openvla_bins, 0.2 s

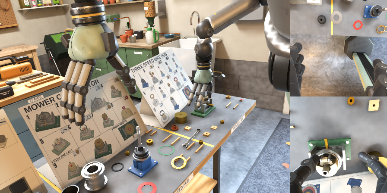R 275 9 1070, 12 92 39, -65 36 -67, 73, tips 0 -46 145, 23 103 129, 0 45 147, -23 102 129. L -81 6 464, 11 92 38, 68 -35 65, 126, tips 0 76 145, 23 -74 147, 0 -74 147, -23 -74 147. Base. Camera 535, -11 -92 -39

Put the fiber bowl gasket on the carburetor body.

128 119 125 128 130 128 140 128 130 125 128 128 128 128 124 125 128 128 128 128 128 128 128 128 128 255 128 128 128 128 128 128 128 128 128 128 128 128 128 128 128
